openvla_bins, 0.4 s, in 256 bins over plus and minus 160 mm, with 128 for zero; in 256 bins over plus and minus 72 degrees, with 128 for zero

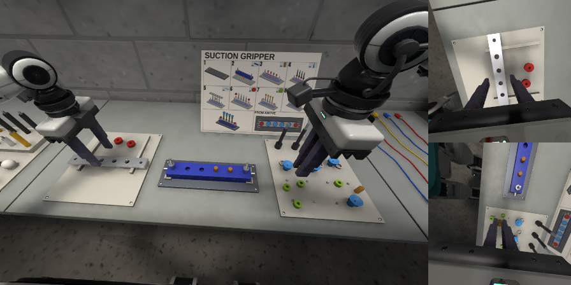R 204 59 364, 1 68 73, 6 -73 68, 12. L -355 35 493, 0 68 74, 6 -74 67, 60. Base. Head 3 47. Camera 445, 0 -68 -74

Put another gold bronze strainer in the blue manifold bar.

53 114 141 128 128 128 1 128 128 128 128 128 128 119 128 128 128 128 128
